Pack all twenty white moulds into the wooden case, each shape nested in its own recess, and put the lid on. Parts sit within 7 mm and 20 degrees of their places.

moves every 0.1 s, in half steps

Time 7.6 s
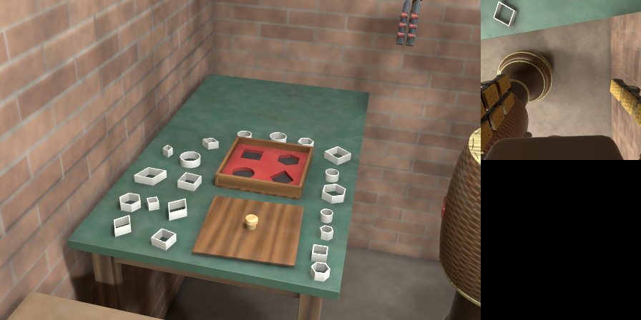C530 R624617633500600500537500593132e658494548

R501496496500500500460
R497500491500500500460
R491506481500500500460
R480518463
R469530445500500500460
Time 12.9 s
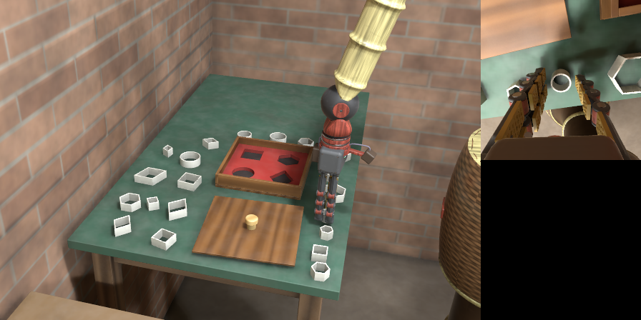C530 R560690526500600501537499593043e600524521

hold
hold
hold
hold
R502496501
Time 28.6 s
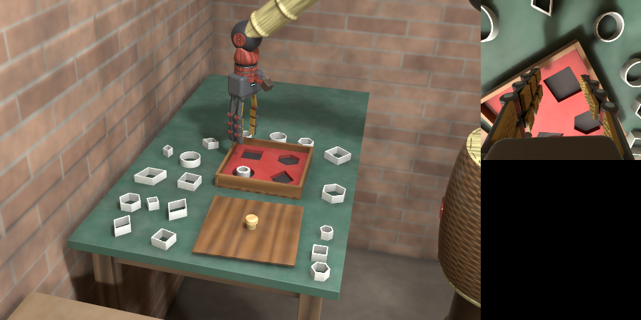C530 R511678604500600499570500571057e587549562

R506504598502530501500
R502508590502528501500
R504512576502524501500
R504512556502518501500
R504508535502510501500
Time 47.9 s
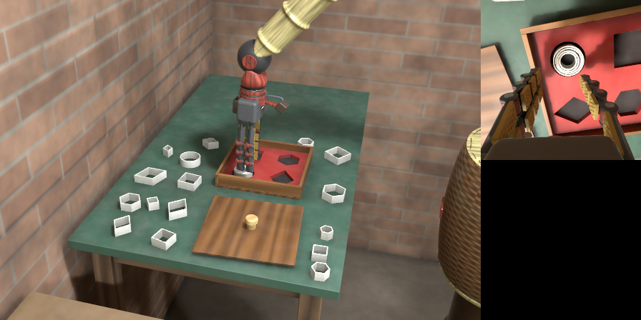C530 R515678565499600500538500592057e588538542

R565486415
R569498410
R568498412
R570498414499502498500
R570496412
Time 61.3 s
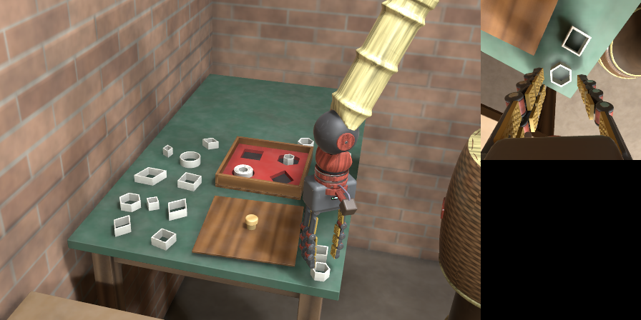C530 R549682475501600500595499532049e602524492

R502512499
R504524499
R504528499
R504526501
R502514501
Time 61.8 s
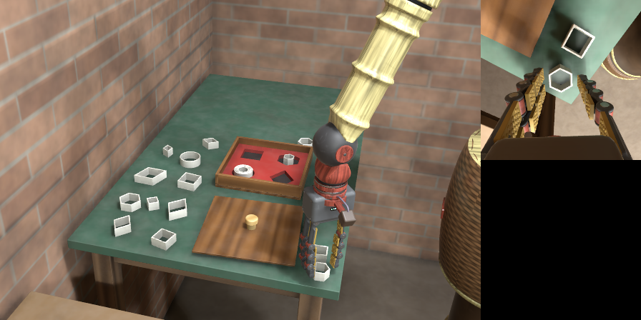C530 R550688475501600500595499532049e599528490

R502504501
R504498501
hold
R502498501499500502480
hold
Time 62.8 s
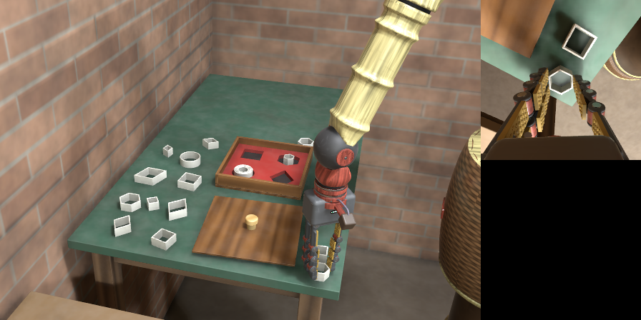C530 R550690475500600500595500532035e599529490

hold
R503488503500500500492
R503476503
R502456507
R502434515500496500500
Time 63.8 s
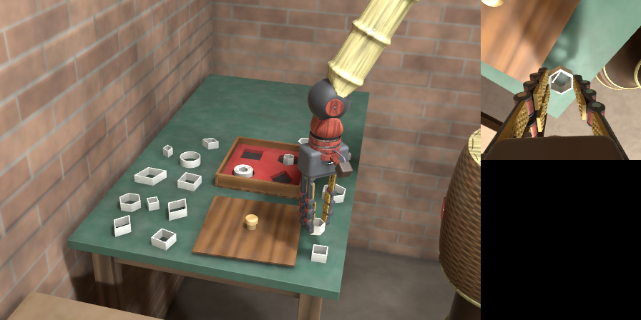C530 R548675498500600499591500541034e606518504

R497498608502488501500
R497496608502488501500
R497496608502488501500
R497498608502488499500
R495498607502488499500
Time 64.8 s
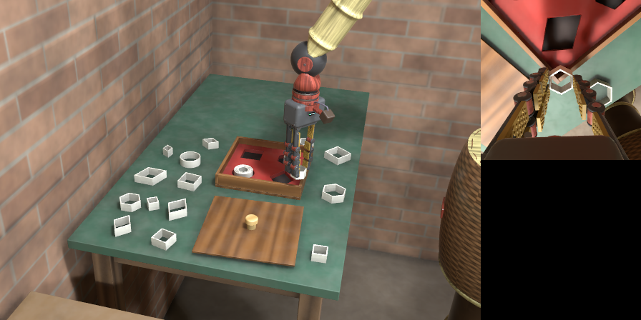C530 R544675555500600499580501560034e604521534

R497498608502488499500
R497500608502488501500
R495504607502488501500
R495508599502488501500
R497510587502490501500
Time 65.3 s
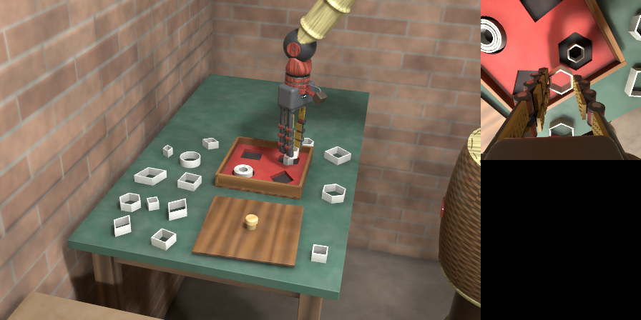C530 R542677583500600499572501569034e603527549

R499510565502492501500
R500508542
R499504523
hold
hold
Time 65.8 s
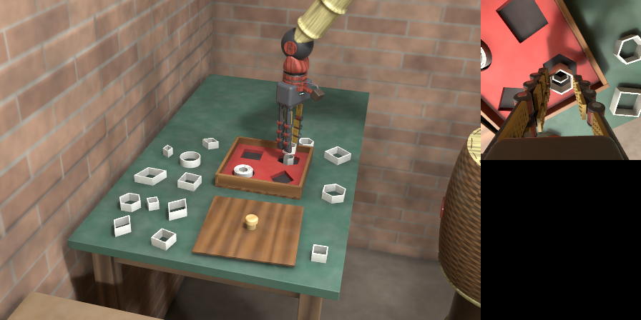C530 R542679591500600500571500571034e602531555

hold
hold
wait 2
R502500499500498500500
R503506497
R503508497
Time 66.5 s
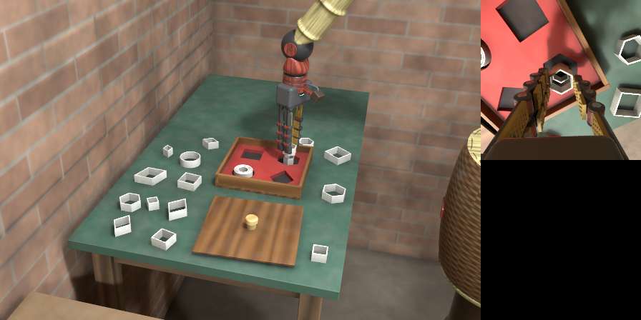C530 R542680591500600500570500571034e602531555

R502508499
R502506501
R502508501
R502508499
R502508499
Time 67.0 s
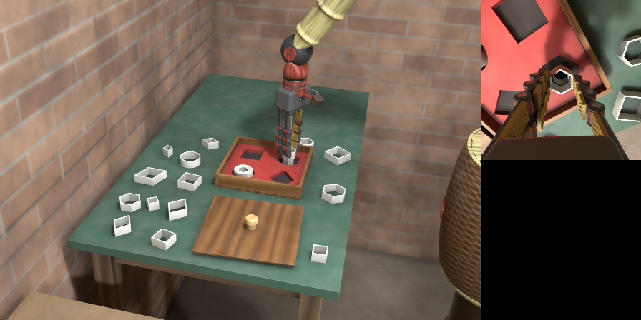C530 R542683591500600500570500571034e601533556

R502508499
R502508499
R502506499
R502506501
R502508501
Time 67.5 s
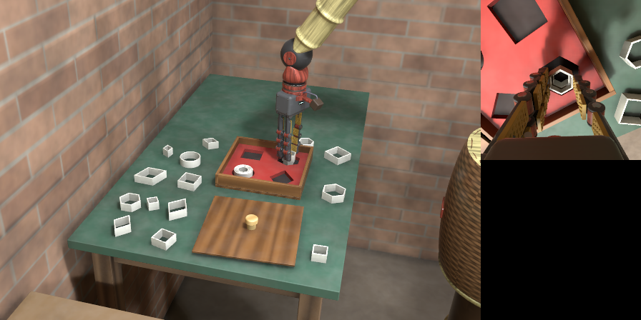C530 R542685591500600500570500571034e600535557

R502508499
R502508499
R502506499
R502502501
hold
hold
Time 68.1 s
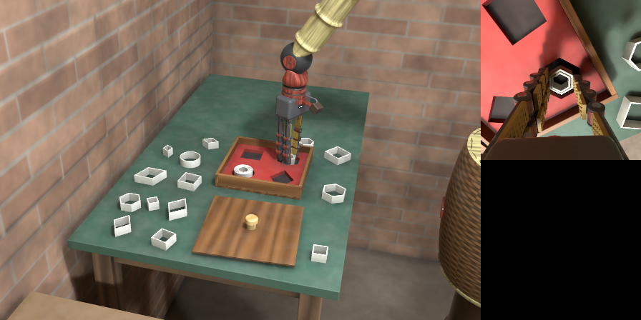C530 R542688591500600500570500571034e599536557

hold
R502496499500500500510
R502498499500500500506
hold
hold
R500496500
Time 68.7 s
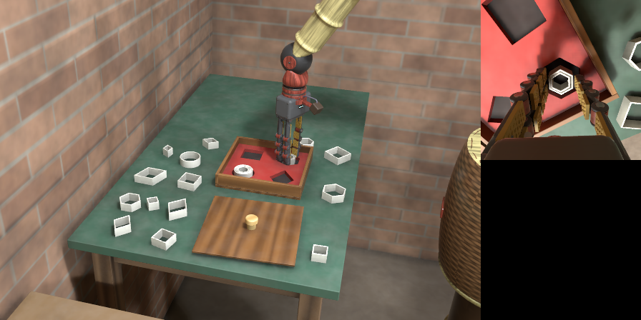C530 R542688591500600500570500571041e599536557

hold
R502490499
R502480499
R505464506500502500515
R511448514500508500500
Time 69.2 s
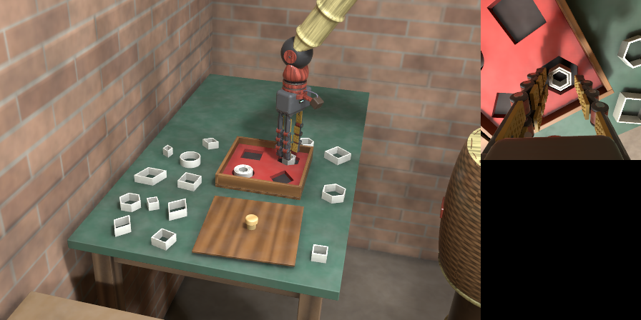C530 R542685591500600500570500571041e600534557

R521450535500512500500
R536468561500516500500
R543490578500518500500
R546502583500518500500
R543510573500514500500
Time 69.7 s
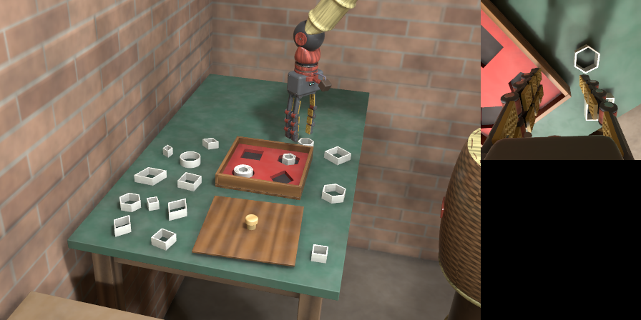C530 R551678607500600500580500560055e607531564

R536514561500512500500
R527512544502510499500
R517508526502506499500
R511504512
hold
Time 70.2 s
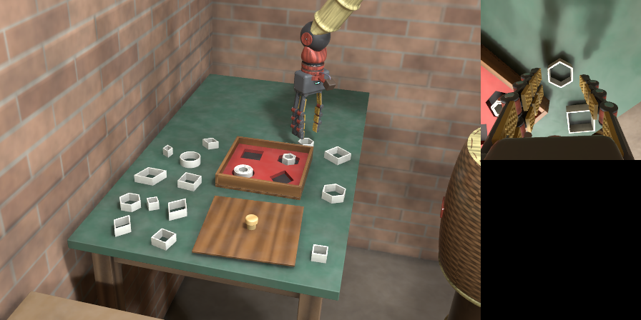C530 R557682619500600499584500554056e609535571

hold
R501496498
hold
R501496498
hold
R499496496
R500496494
hold
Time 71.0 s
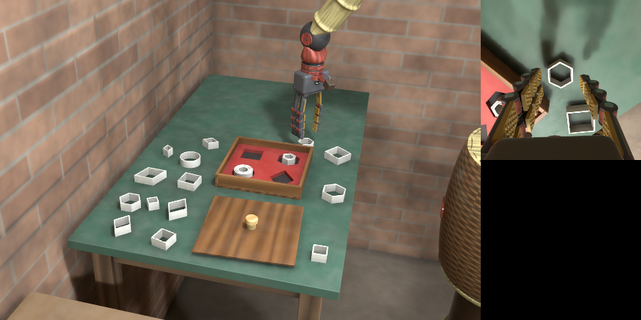C530 R557682618500600500584500554056e609535571

hold
hold
R501504498
R501514498
R501526496
R501530496
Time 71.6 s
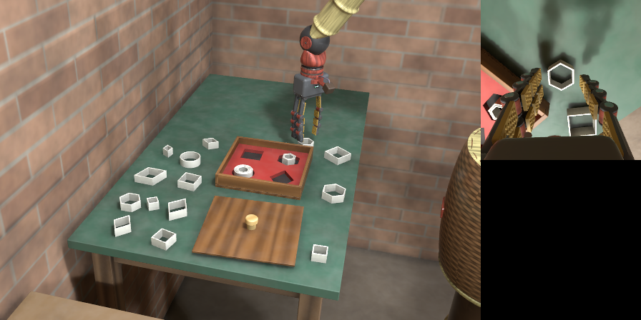C530 R557685618500600500584500554056e608537572

R501526496
R501516498
hold
hold
R502496499500502500481
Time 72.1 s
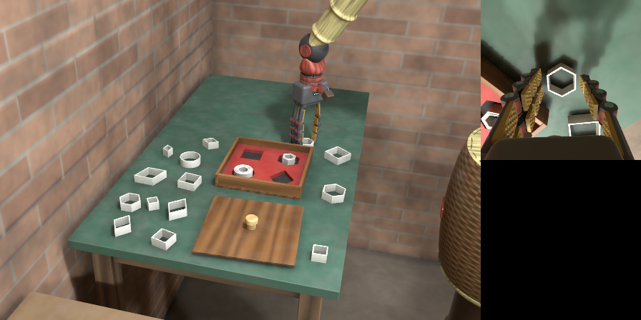C530 R557690618500600500584500554056e607540573

hold
hold
hold
hold
hold
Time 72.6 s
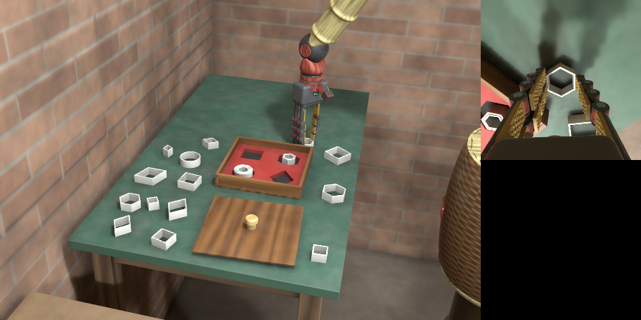C530 R557690618500600500585500553042e607540573

R501496496502498501491
hold
R501494498500500500500
R501484498
R501470498
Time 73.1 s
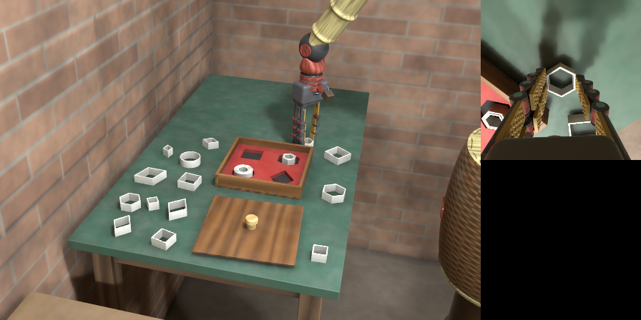C530 R557689618500600500584500554041e607539572

R500448494500496500500
R496432486500492500500
R479438460500488500500
R464460431500484500500
R454484415500482500500
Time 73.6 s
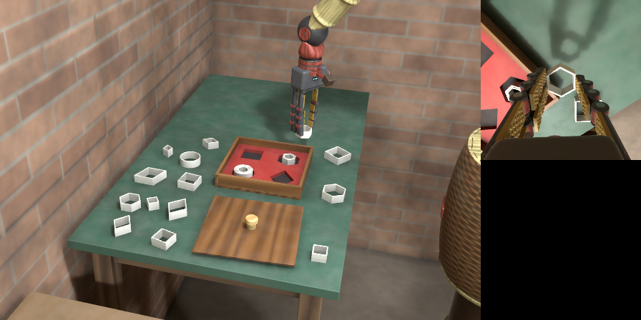C530 R553676610500600500579500561041e609530564

R453500415498482499500
R460510425498484499500
R468512438499488502500
R480508456499492502500
R489504474
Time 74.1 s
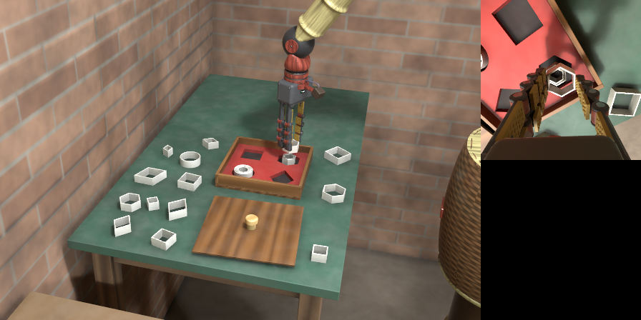C530 R543678592500600501571499571041e603530555

R495500488
hold
hold
hold
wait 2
R504498501
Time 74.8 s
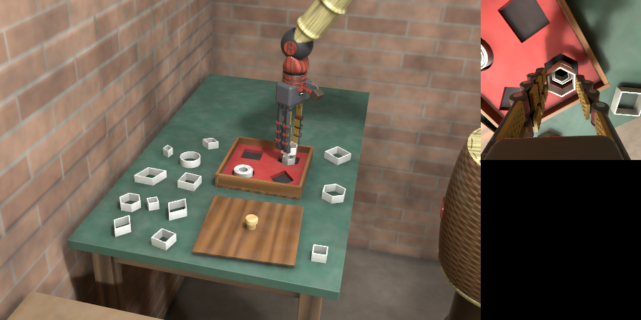C530 R542679591500600500571500571041e602530555

hold
hold
hold
R502498501
R502504501
R504508499
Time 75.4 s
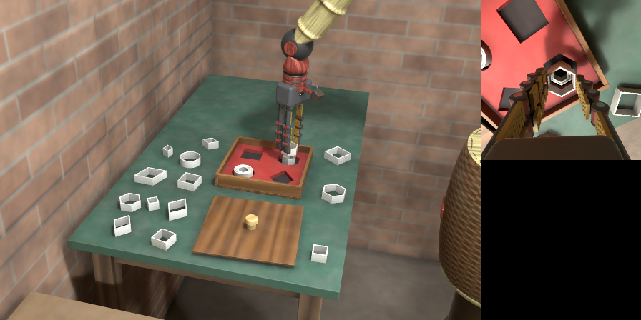C530 R542679591500600500571500571041e602531555

R502508499
R502506499
R502506499
R502508499
R502508499
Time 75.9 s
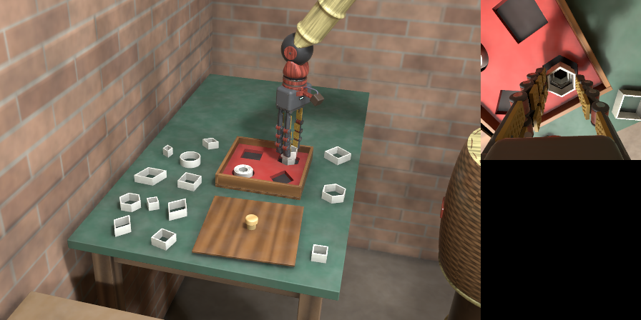C530 R542682591500600500571500571041e601533556

R502508499
R502508499
R502508501
R500506500
R500506500
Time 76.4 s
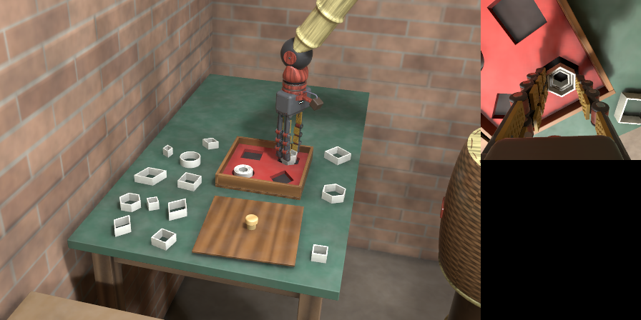C530 R542685591500600500571500571041e600535556

R502506499
R502508499
R502508499
hold
R502500501
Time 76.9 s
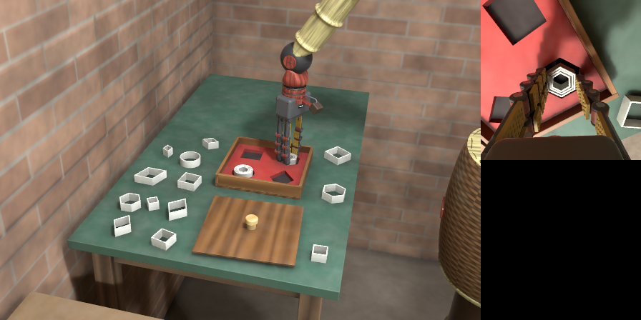C530 R542688591500600500571500571041e599536557

hold
hold
R502496499500500500510
R502496499500500500506
hold
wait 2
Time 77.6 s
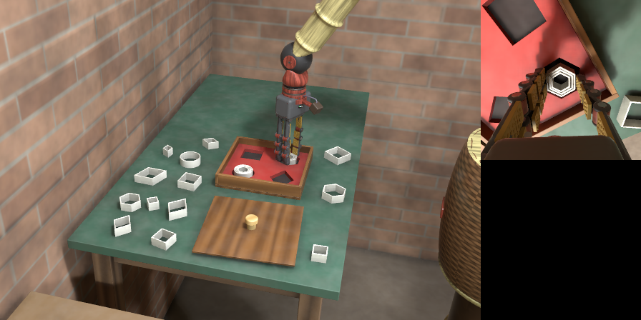C530 R542688591500600500571500571047e599536557

hold
R500496500
R500482500
R499466498500500500515
R484446485500494500500
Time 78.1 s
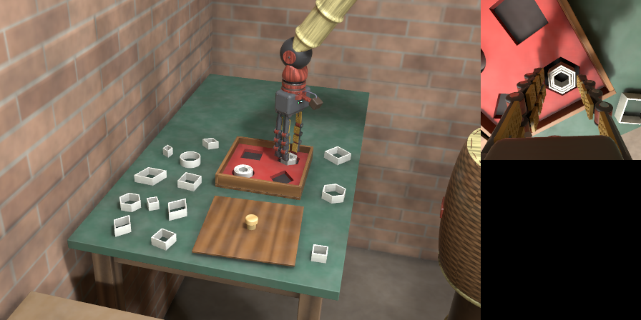C530 R542685591500600500571500571047e600534556

R464440468500488500500
R438454450500484500500
R421478435500482500500
R412494430500482500500
R411498429500482500500
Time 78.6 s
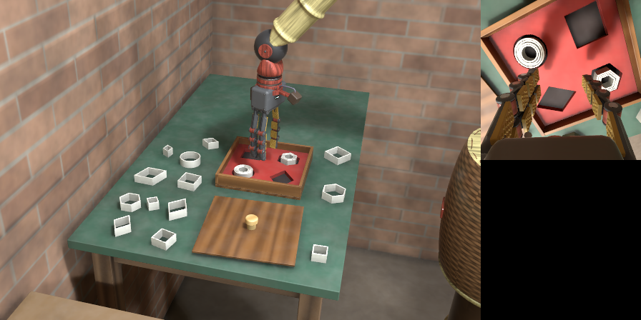C530 R522676575501600501559499581062e594533547

R412496430498482501500
R414496430498482501500
R414496430499482502500
R414498430499482502500
R414496432499482502500
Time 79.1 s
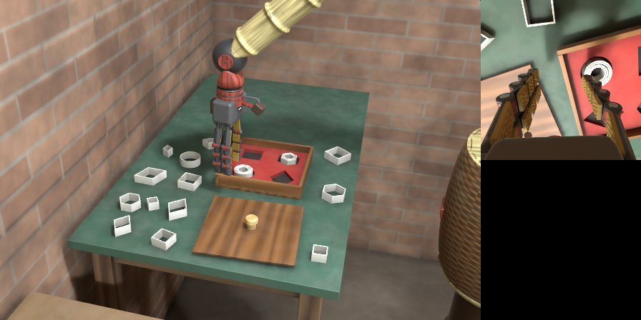C530 R498676556501600500544499590062e582543536

R414496432499482502500
R414496430499482502500
R416496433499482502500
R424496440499484504500
R436498449499486504500
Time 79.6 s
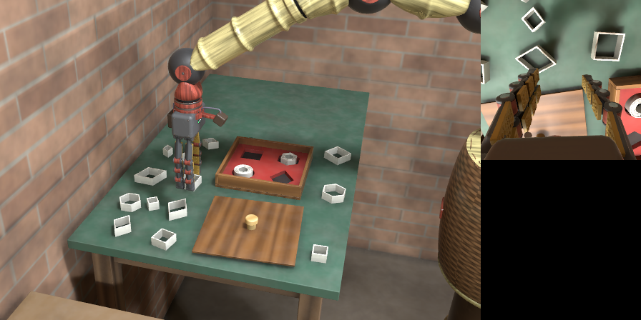C530 R477676539501600500530499595062e570557527

R457496464499492502500
R473496477499496502500
R488494490
hold
R504496501
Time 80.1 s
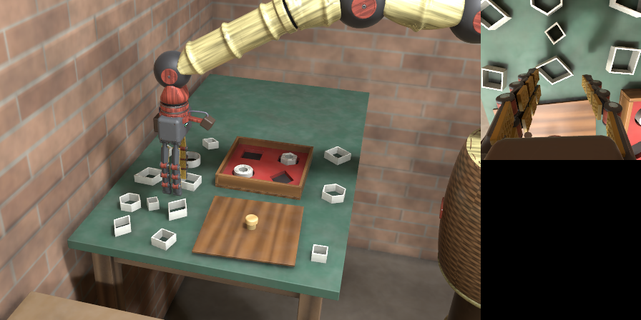C530 R470676533500600500526500597062e567564524

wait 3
R504496501
hold
hold
B501500500
R504496501 B506501500
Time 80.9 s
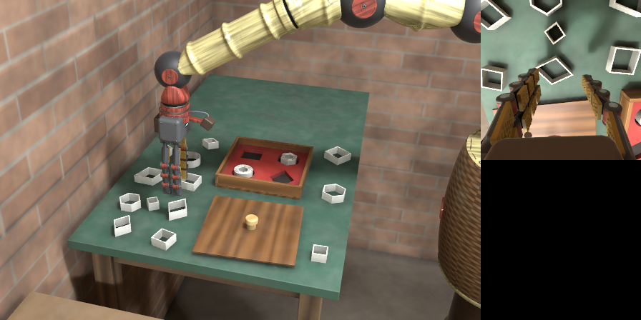C530 R470676533500600500526500597062e567564524

B512503500
B517505501
B522506501
B526507500
B529508500
